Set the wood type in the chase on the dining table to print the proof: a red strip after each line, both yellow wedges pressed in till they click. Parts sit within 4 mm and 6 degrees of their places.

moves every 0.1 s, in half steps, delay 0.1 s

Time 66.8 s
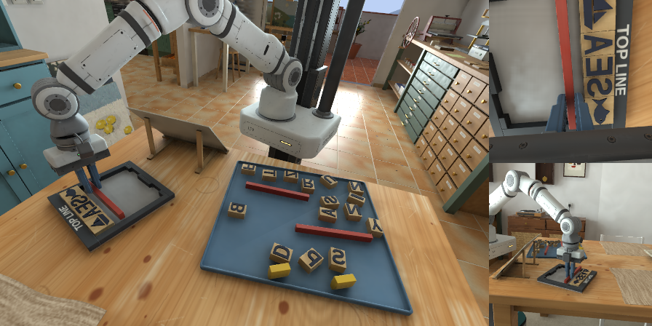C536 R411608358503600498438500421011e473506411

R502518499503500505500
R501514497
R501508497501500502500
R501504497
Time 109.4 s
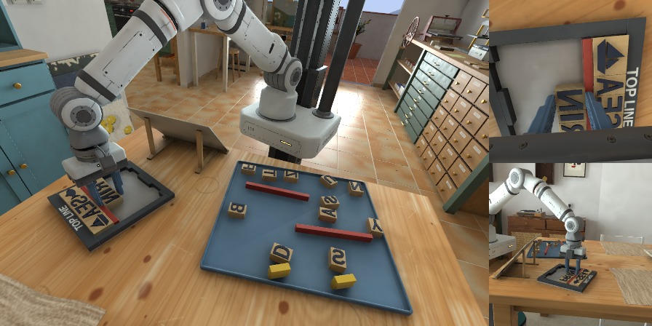C536 R424608352501600500438501422041e480502407

R501502497
R501492497
R501484497
R501480497
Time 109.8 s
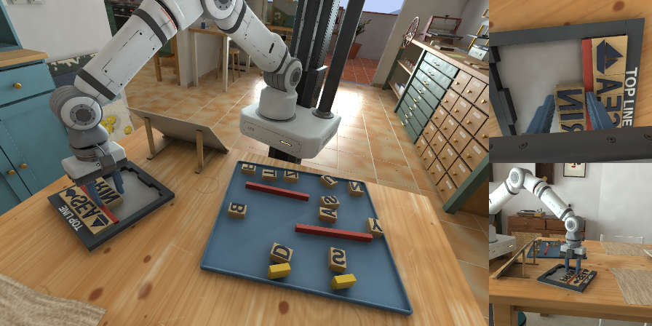C536 R424606352501600500438500422044e480501408

R502482499500500500506
R512470500500502500500
R527454501500508500500
R554454506500514500500
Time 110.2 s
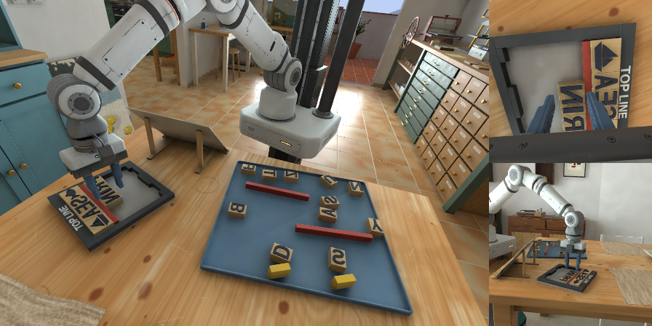C536 R427599352501600500436500423050e483496410

R576466510500520500500
R598482515502526499500
R610490519502530499500
R614498521502530499500
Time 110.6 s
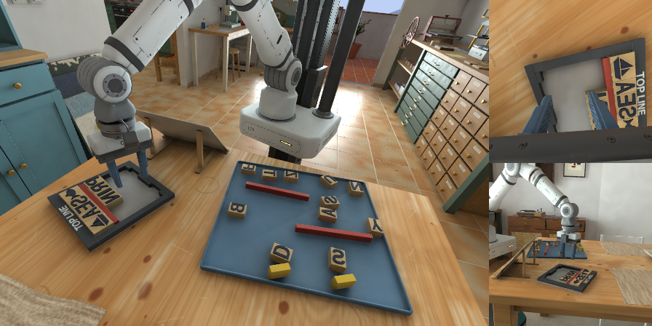C536 R442594355500600500426500433050e491487413

R613502524500530500500
R613504527500530500500
R614504529502532499500
R613502531502532499500
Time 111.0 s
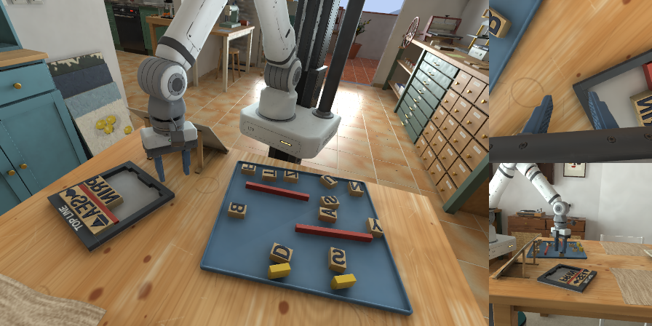C536 R466594360500600500413499451050e504477418

R610502534501530497500
R609502536501530497500
R609504539502532499500
R610504541500532500500
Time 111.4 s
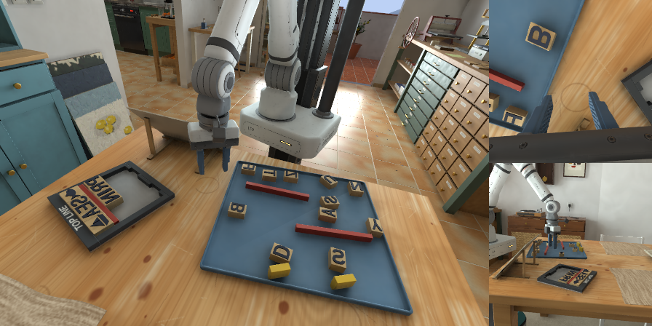C536 R489594368500600500404500472050e516469423

R608504542499530498500
R606508546501530497500
R604514547502530499500
R596526545502528499500
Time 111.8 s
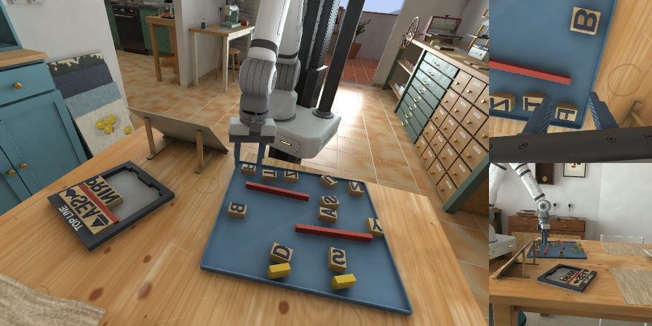C536 R514595379500600500400500497050e529463432

R583536539501524497500
R558540527501518497500
R534536516500510500500
R516524506500504500500
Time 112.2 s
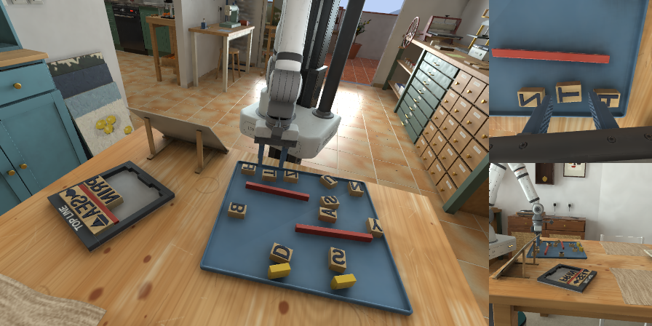C536 R527601385500600500400500509050e533463431

hold
hold
hold
hold
R496512501
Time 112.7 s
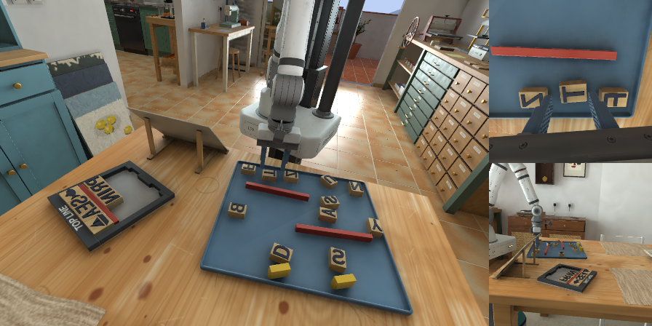C536 R528603386500600500401500510050e534464429

R491520501
R493522500
R498518497
R500518500
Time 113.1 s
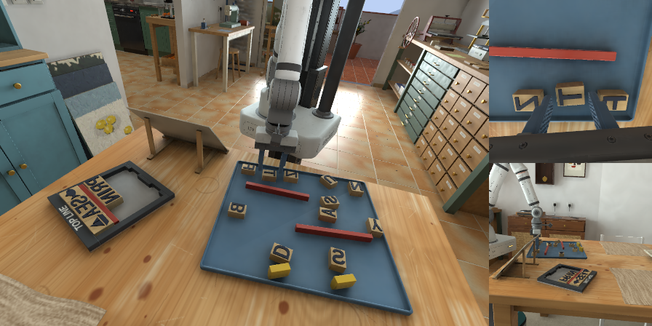C536 R527606386500600500401500510050e533465426

R499516498
R499514498
hold
hold
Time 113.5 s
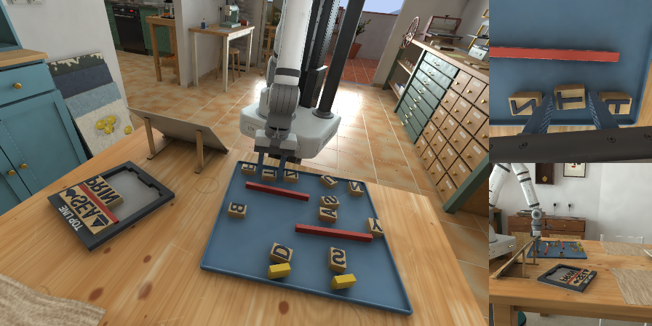C536 R527608386500600500401500510050e533466424

R501504497
R501504497500500500483
hold
hold
hold
